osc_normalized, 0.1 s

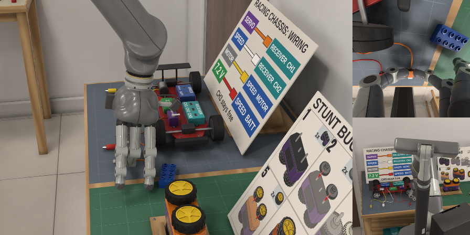R 530 -193 820, -21 -3 -98, -25 -96 8, 9, tips 0 -18 158, 30 108 169, 0 14 160, -30 109 170. Camera 191 -1081 1456, 40 77 -49, 89 -46 0

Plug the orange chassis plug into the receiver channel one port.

[0.003, 0.002, 0.068, -0.001, -0.008, 0.054, 1.00, 0.000, 0.000, 0.000, 0.000, -0.011, 0.006, 0.000, 0.000, 0.000, 0.000, -0.008, 0.006]
